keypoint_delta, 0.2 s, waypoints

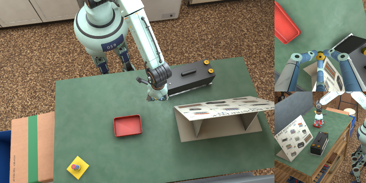R 63 965 382, 1 100 1, 83 -1 56, 20, tips 0 -17 147, 16 8 146, -16 9 146. Base. Camera 1097, -3 92 39, 100 3 0

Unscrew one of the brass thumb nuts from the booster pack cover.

R493539492507500517490501478t500511495i487492493m511493494 B500500500
